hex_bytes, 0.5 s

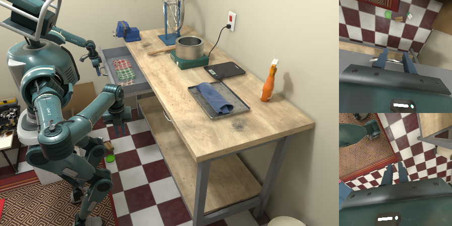R -219 725 805, 0 100 0, 99 0 17, 16. L -524 875 1624, 7 100 2, -35 0 94, 40. Base. Camera 1647, -1 61 79, 100 1 0

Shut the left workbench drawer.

800800800800800800DB75778028398046F080AA3B800800800
